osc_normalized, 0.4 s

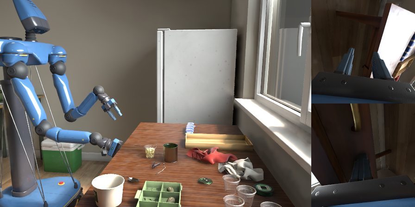R 733 -191 672, 91 4 -41, -41 -2 -91, 0. L 548 144 819, 59 0 -81, 81 -1 59, 44. Base. Camera 1114 -1539 1215, -17 97 -17, 99 17 0

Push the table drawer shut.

[0.056, 0.002, 0.000, 0.000, 0.000, 0.000, 0.94, 0.000, 0.000, 0.000, 0.000, 0.000, 0.000, 0.06, 0.000, 0.000, 0.000]
